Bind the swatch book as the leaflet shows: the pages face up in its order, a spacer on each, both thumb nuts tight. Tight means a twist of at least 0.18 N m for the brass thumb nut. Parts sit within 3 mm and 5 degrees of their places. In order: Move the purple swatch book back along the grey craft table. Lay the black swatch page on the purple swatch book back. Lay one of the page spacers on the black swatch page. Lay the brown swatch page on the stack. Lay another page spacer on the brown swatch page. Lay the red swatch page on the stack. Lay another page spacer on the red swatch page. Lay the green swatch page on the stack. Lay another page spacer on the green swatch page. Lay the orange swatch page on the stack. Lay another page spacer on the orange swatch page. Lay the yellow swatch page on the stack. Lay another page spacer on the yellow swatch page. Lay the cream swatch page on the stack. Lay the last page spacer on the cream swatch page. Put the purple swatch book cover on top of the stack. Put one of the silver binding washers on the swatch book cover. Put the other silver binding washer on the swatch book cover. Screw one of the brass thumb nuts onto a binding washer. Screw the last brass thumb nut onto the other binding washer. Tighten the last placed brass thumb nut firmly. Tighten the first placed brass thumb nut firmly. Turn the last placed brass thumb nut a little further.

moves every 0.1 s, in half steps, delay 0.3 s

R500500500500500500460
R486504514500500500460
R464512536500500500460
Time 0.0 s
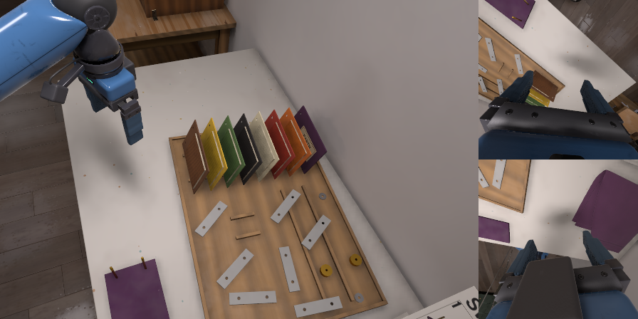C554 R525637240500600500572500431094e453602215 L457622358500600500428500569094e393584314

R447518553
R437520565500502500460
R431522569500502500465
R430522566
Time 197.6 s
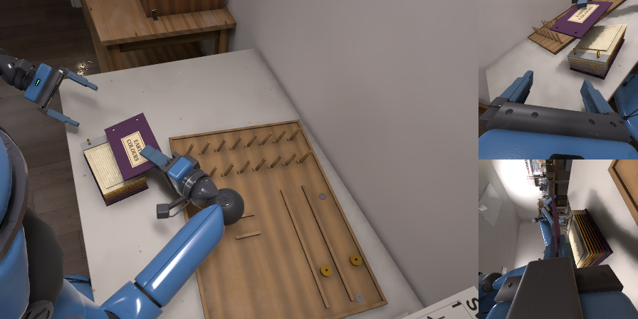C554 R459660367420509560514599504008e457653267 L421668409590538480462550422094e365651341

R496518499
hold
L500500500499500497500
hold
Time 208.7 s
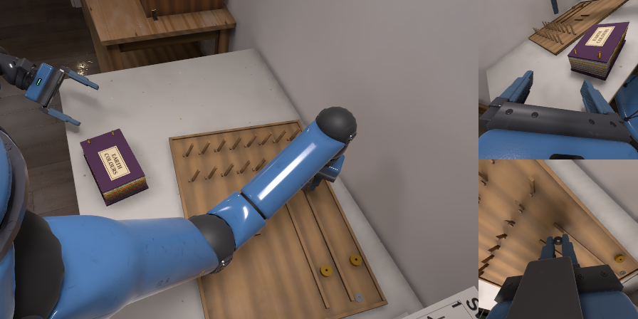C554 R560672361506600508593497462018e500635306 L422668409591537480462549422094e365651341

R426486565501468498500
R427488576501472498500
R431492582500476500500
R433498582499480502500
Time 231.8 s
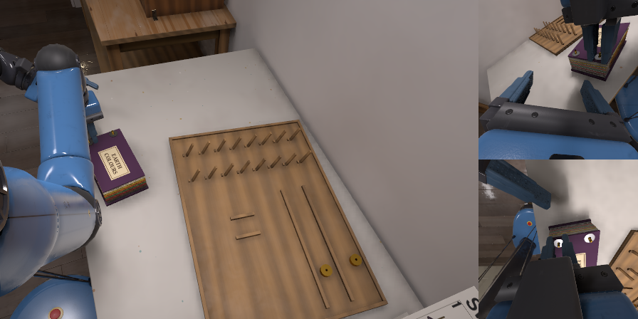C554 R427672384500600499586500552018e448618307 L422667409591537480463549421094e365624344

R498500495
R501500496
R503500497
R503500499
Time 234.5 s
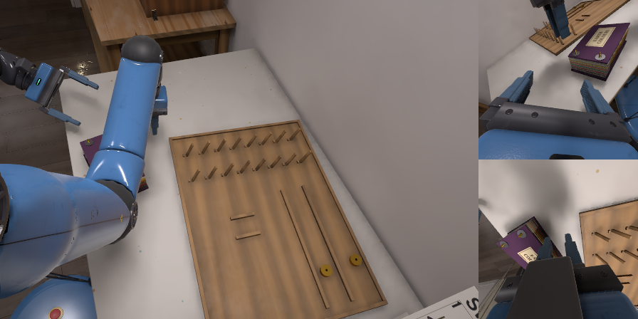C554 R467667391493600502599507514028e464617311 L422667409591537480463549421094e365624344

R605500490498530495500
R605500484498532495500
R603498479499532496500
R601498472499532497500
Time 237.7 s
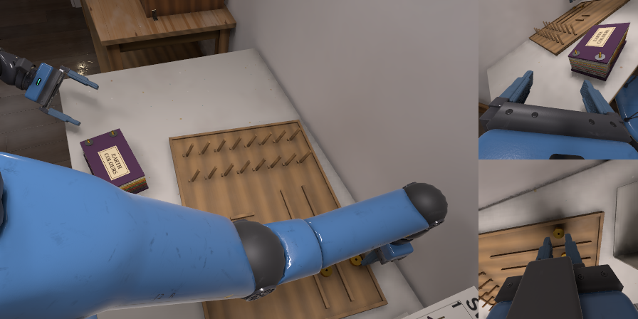C554 R588674318499600501525501403028e513606290 L422667409591537480463549421094e365624344

R498522499
R500522500501500498500
R500522500
R500520500
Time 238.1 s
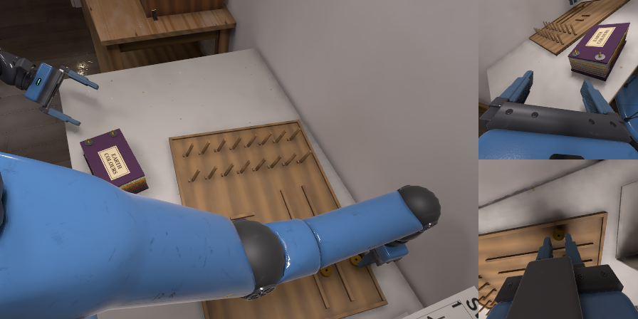C554 R587678318499600500525500403028e513606290 L422667409591537480463549421094e365624344

R500518500
R498512499
hold
hold
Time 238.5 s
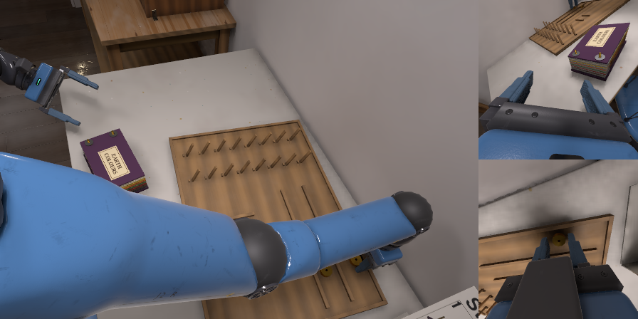C554 R587683318500600500525500403039e514605291 L422667409591537480463549421094e365624344

hold
R500500500500500500461
hold
hold
hold
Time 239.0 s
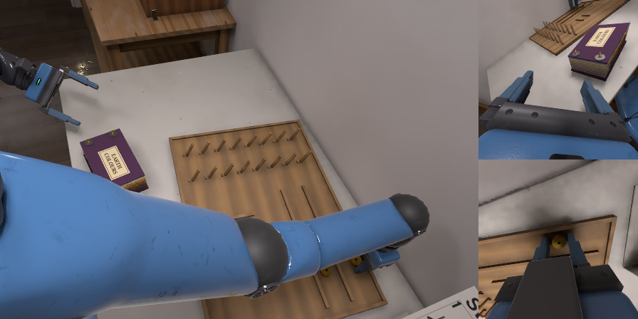C554 R587684318500600500525500403039e514605291 L422667409591537480463549421094e365624344

hold
hold
hold
hold
R500484500500498500500
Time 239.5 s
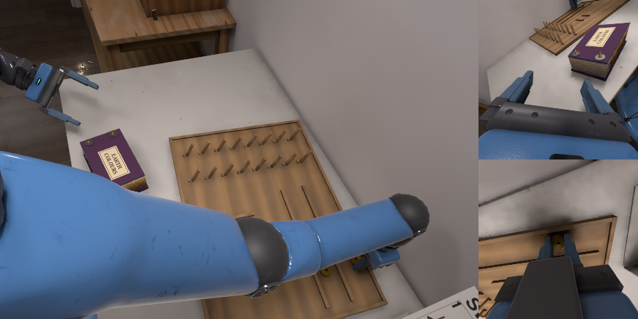C554 R587684318500600500525500403024e514605291 L422667409591537480463549421094e365624344

R497460503500496500500
R483456511499486502500
R465472526497474503500
R449486543496466505500
R436490556496462505500
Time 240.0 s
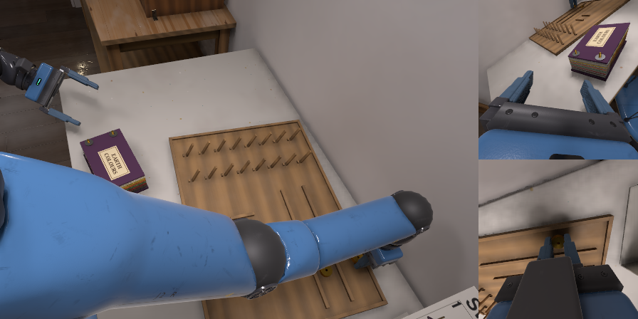C554 R586679318500600500528500404024e512607291 L422667409591537480463549421094e365624344

R427490563496462505500
R419490567498464506500
R415488566498464506500
R413486565499464504500
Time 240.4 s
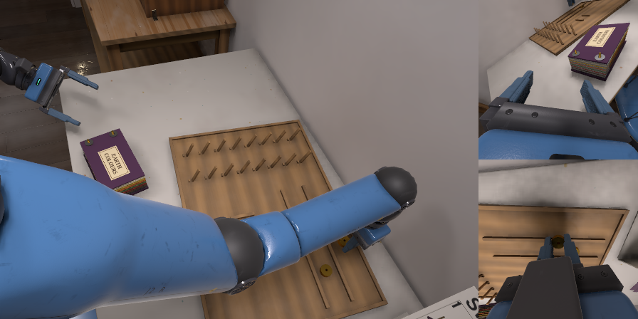C554 R574675329498600497552499415024e503611294 L422667409591537480463549421094e365624344

R412486562499464504500
R411486560498464506500
R409484559499464504500
R410482557499464504500
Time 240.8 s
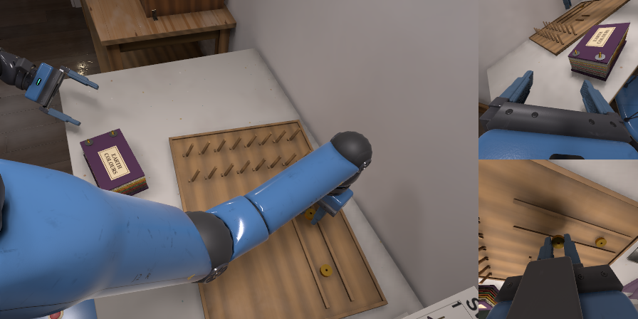C554 R555672343496600494574499433024e493615298 L422667409591537480463549421094e365624344

R409484555499464504500
R405484553501464504500
R404484549501464504500
R405486547501464503500
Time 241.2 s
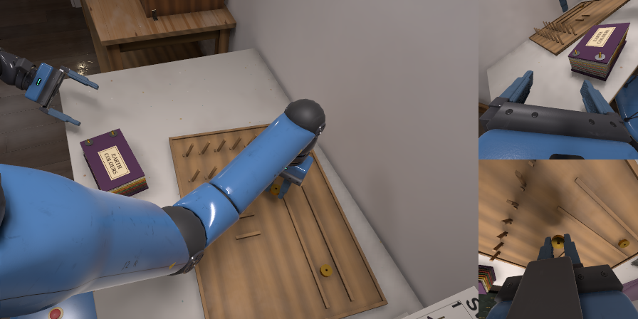C554 R538669355496600492588500453024e486617301 L422667409591537480463549421094e365624344

R403488546501464503500
R403492546501464503500
R402494544501462503500
R401494541504462501500
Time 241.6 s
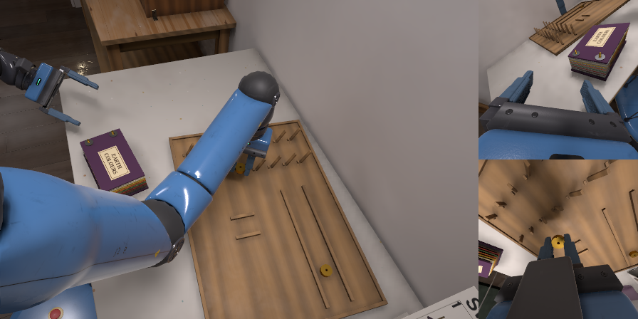C554 R514666367496600491599502483024e476619304 L422667409591537480463549421094e365624344

R401494539506464502500
R400494537504464501500
R399492534504462501500
R398492532504462501500
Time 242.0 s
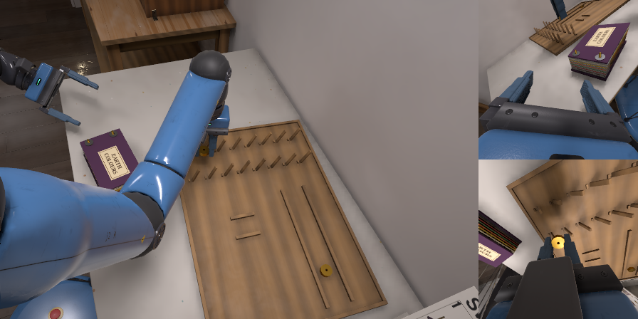C554 R491664377498600492599503512024e469619307 L422667409591537480463549421094e365624344

R399490528506464502500
R400488526506464502500
R403486523504462501500
R407484522504462501500
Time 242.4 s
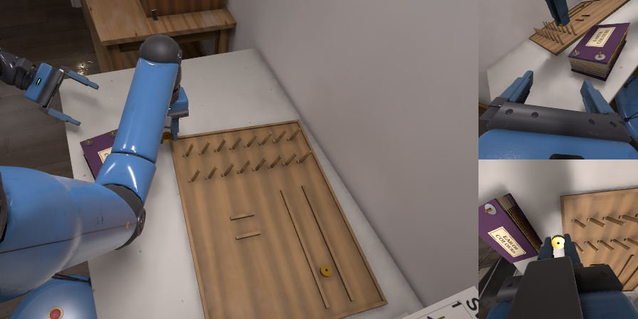C554 R469663385500600494592502540024e461618310 L422667409591537480463549421094e365624344

R419484518506464502500
R434486513504464501500
R456494510504472501500
R479510505502484501500
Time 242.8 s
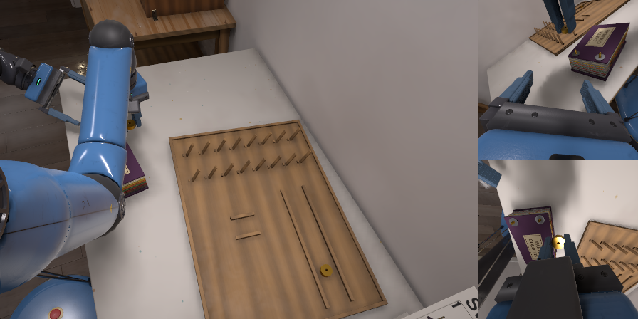C554 R448660390501600498576501565024e454616313 L422667409591537480463549421094e365624344

R493516502501492503500
R498508499
hold
hold
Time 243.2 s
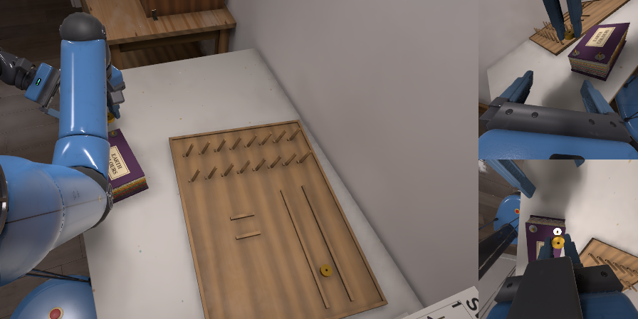C554 R439660392500600500563500578024e452615314 L422667409591537480463549421094e365624344

hold
hold
hold
hold
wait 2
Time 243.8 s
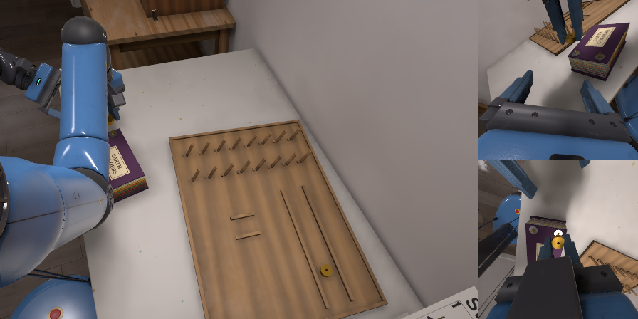C554 R439661392499600500563500578024e452616314 L422667409591537480463549421094e365624344

R503512497
R505524493
R505526493502500501500
R504522495
R501516496
R501510498
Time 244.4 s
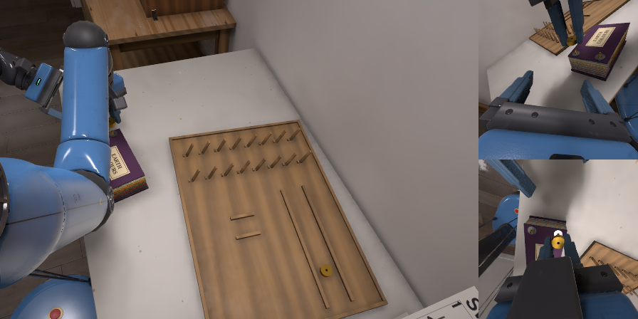C554 R440664391499600500563500578024e452616312 L422667409591537480463549421094e365624344

R500506500
R500504500
R500502500
hold
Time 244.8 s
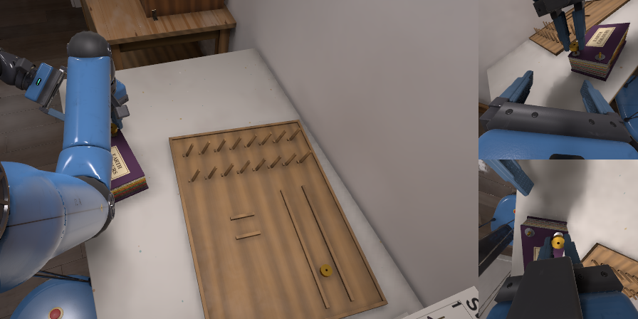C554 R440668390499600501563500578024e453617311 L422667409591537480463549421094e365624344

hold
R500508500
R500514500499506502500
R500510500499540502500
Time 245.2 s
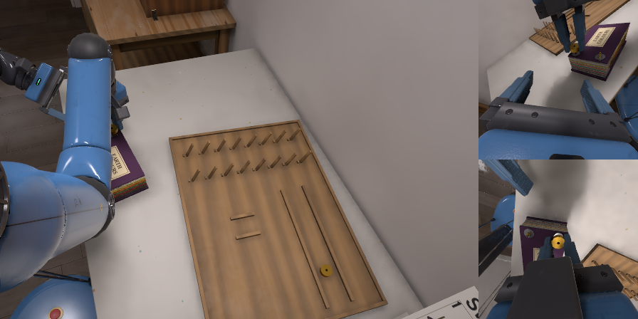C554 R440668390499600501563500578024e453617311 L422667409591537480463549421094e365624344

R500502500500578500500
R500502500498598499500
R500502500497604501500
R502502501499608502500
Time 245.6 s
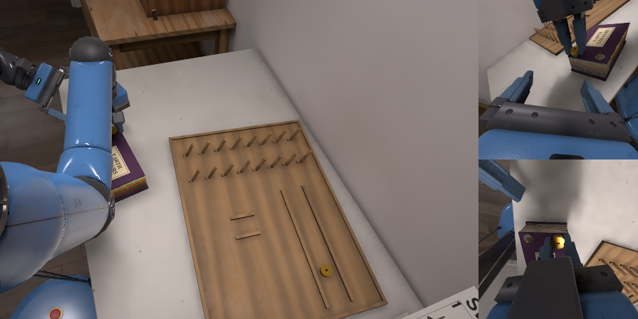C554 R440670390499600501578500563024e453617311 L422667409591537480463550421094e365624344

R502502501499610502500
R502502501499608502500
R503502499499608502500
R503502499499608502500
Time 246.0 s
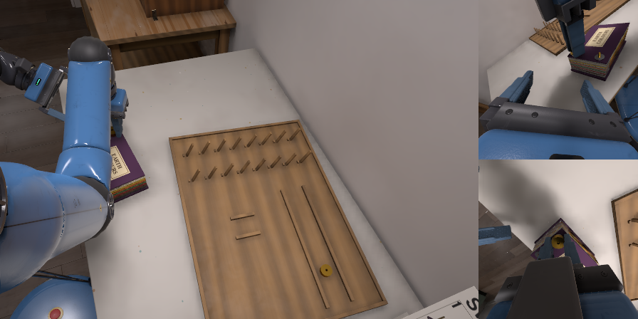C554 R440670390499600501597501477024e452617311 L422667409591537480463550421094e365624344

R503502499499608502500
R503502499499610502500
R503502499499610502500
R503502497499608502500
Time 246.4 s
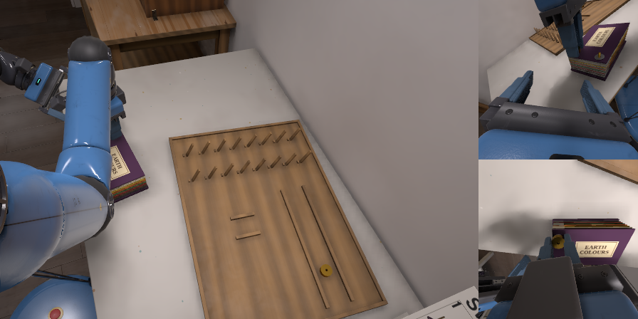C554 R440670390499600501558501418024e452617311 L422667409591537480463549421094e365624344

R503502497499608502500
R503502497497610501500
R503502497497608501500
R504502495497602501500
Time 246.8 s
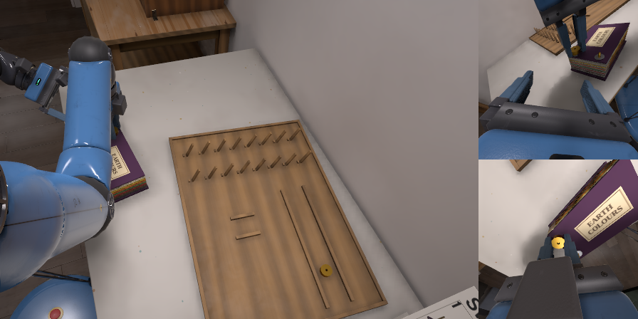C554 R440670391499600501468501405024e453617311 L422667409591537480463549421094e365624344

R504502495497590501500
R502502494497554501500
R501502496497520501500
hold
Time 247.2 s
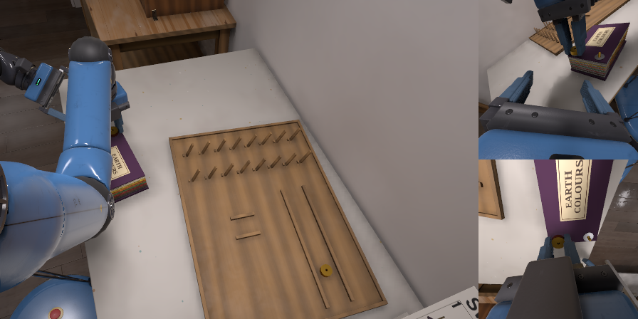C554 R440670391499600502411500454024e453617311 L422667409591537480463549421094e365624344

hold
hold
R500500500500500500500
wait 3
R500500500500500500514
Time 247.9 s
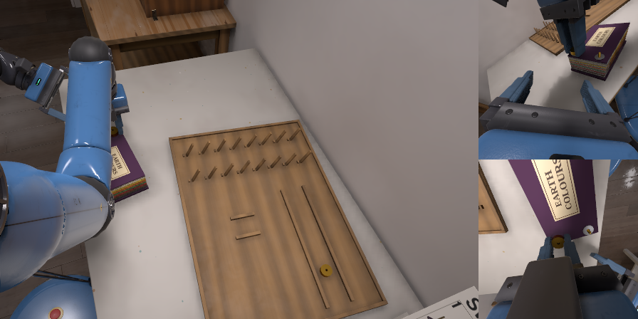C554 R440670391499600501407500462024e453617311 L422667409591537480463549421094e365624344

R500500500500500500511
hold
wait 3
R503492497500496500500
R513472494499492502500
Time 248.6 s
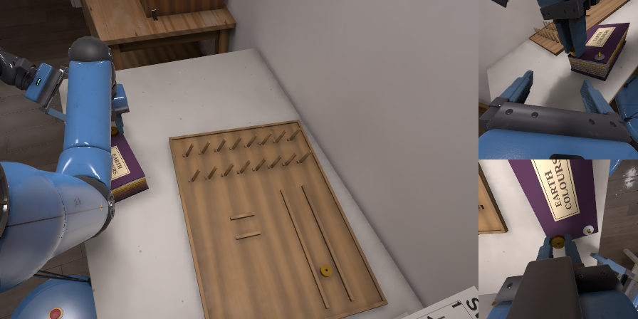C554 R440670391499600501407500463034e453617311 L422667409591537480463549421094e365624344

R532464492497484501500
R566480494497474501500
R594498493497470501500
R605506490500470500500
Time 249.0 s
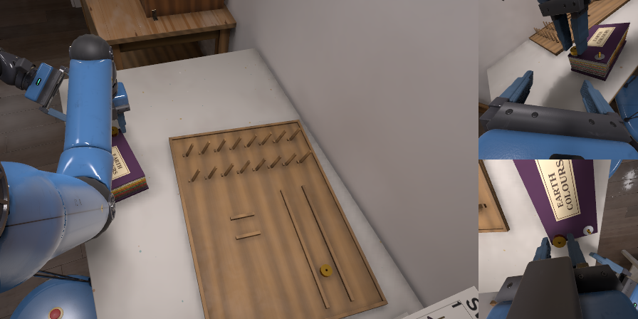C554 R442666390498600501409499458035e454617311 L422667409591537480463549421094e365624344

R608508489500472500500
R607508485501474498500
R607506480501474498500
R605504478501474498500
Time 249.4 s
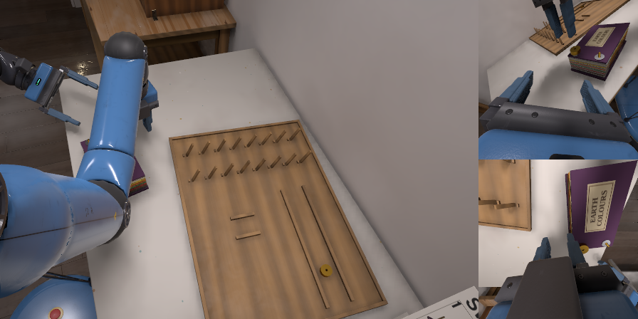C554 R463666388498600500421498439035e462618309 L422667409591537480463549421094e365624344

R605504473501472498500
R604502469501472498500
R604500464501474498500
R601500459501474498500
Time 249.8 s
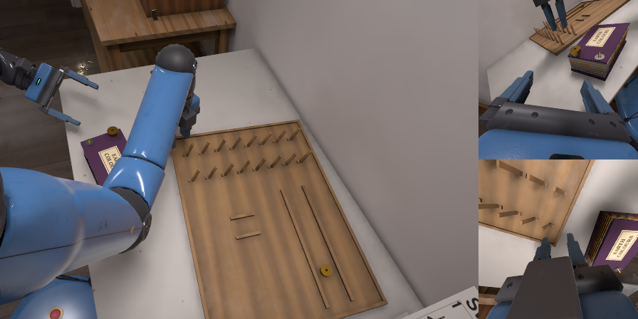C554 R487667384498600500435499424035e469619307 L422667409591537480463549421094e365624344

R597500454501474498500
R593498448500474500500
R591500441498474499500
R587504435498476499500
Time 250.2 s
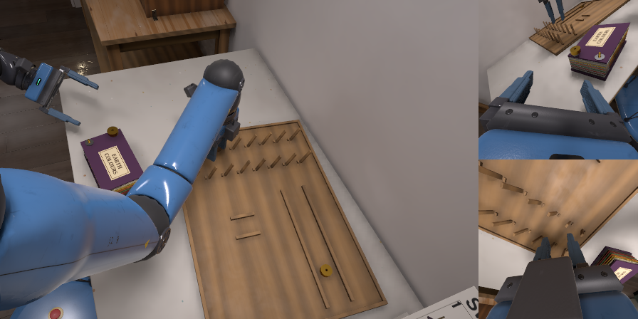C554 R510668375498600500452499412035e476619304 L422667409591537480463549421094e365624344

R582508429498476499500
R577510425498476499500
R574508422498476499500
R572506417498476499500
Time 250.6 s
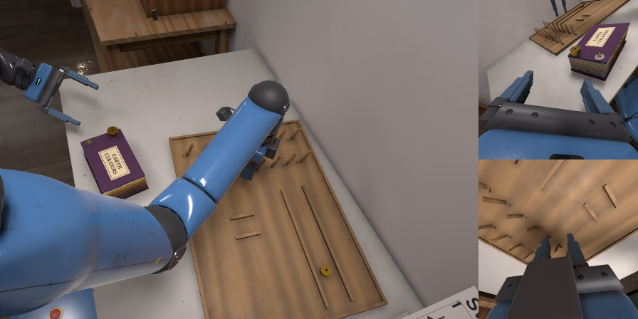C554 R529668362498600500470499405035e482619299 L422667409591537480463549421094e365624344

R569506414499478497500
R566504415499478497500
R564502414498476499500
R561500411500474500500
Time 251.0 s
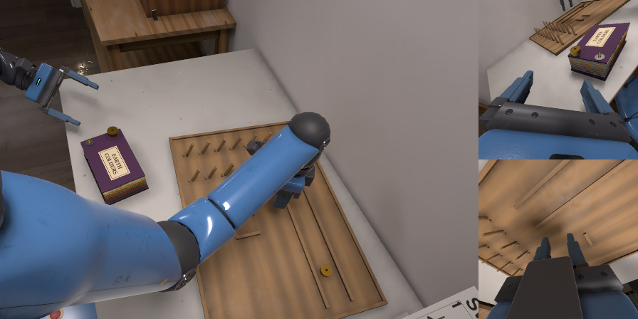C554 R544670346498600499486498401035e486619294 L422667409591537480463549421094e365624344

R559500411501474498500
R554498413501472496500
R545502427501472498500
R526514456499480497500
